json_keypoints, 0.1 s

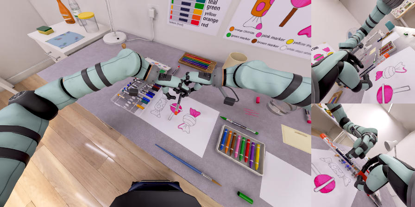R 567 -102 73, 13 48 -86, 29 82 50, 2, tips 17 28 91, 17 46 91, 5 38 53. L 514 -88 81, -18 -47 -86, 14 86 -50, 11, tips 14 -23 90, 14 -56 91, 6 -37 61. Base. Head 0 33. Camera 289 -1 388, 55 0 -84, 0 -100 0
{"right": {"points": [550.4, -160.1, 176.8, 563.4, -111.0, 67.6, 569.7, -93.1, 78.6], "thumb": [16.8, 27.6, 91.5], "index": [17.1, 46.5, 91.1], "middle": [5.5, 37.7, 52.6]}, "left": {"points": [535.2, -31.8, 185.0, 515.9, -75.3, 73.8, 511.6, -101.6, 89.1], "thumb": [14.4, -23.0, 90.3], "index": [14.3, -56.1, 91.4], "middle": [5.6, -36.6, 60.7]}, "base": [0.0, 0.0, 0.000], "head": [-0.001, 0.576]}

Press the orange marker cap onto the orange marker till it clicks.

{"right": {"points": [548.5, -170.1, 177.1, 561.7, -120.2, 68.4, 567.4, -103.9, 78.4], "thumb": [17.4, 34.6, 88.4], "index": [16.7, 40.4, 87.9], "middle": [5.5, 37.2, 53.3]}, "left": {"points": [522.4, -6.7, 199.4, 503.0, -50.2, 88.2, 498.8, -76.5, 103.5], "thumb": [14.5, -23.3, 90.2], "index": [13.6, -55.9, 91.5], "middle": [5.6, -36.7, 61.6]}}
